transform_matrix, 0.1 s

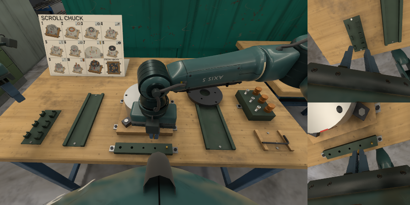R 327 7 953, 0 -1 -100, -6 -100 1, 5. L 409 443 1027, 1 0 -100, -49 -87 -1, 29. Base. Head 2 47. Camera 109 2 1330, 68 2 -73, 3 -100 0
right matrix: 0.998 -0.062 -0.001 0.327 -0.062 -0.998 -0.008 0.007 -0.001 0.008 -1.000 0.953; gripper: 0.005
left matrix: 0.871 -0.491 0.013 0.409 -0.491 -0.871 0.002 0.443 0.010 -0.008 -1.000 1.027; gripper: 0.029
base: 0.000 0.000 0.000
head: 0.028 0.820

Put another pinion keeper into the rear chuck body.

right matrix: 0.998 -0.061 -0.004 0.360 -0.061 -0.998 -0.009 0.023 -0.004 0.010 -1.000 1.004; gripper: 0.000
